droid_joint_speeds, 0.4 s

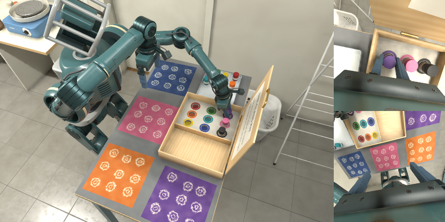R joints 140 16 -97 86 -42 100 -109, 352 -23 405, 0 0 -100, 0 -100 0, 110. L joints 93 23 -110 62 -91 60 -138, 656 178 52, 33 0 -94, 0 -100 0, 31. Torso joints 356. Base. Camera 710 -641 1091, -27 55 -79, 92 38 -5

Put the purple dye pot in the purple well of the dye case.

[0.00, 0.00, 0.00, 0.00, 0.00, 0.00, 0.00, 0.00, 0.01, -0.02, -0.08, -0.02, 0.05, -0.06, -0.01, 0.79, 0.002, 0.000, 0.000, 0.000]
